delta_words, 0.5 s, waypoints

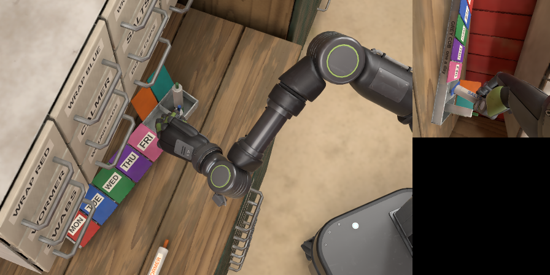R -66 1356 545, -1 56 83, -98 -17 11, 14, tips 15 34 113, 25 64 113, 6 66 114, -12 48 56, -26 46 51. Camera 1482, 0 93 35, 100 0 0

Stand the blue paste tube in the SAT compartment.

R left 36 down 7 away 35 tipaway 15 ccw 11 tipright 9 close 14t502515495i499498500m500494498r500500500l500500500
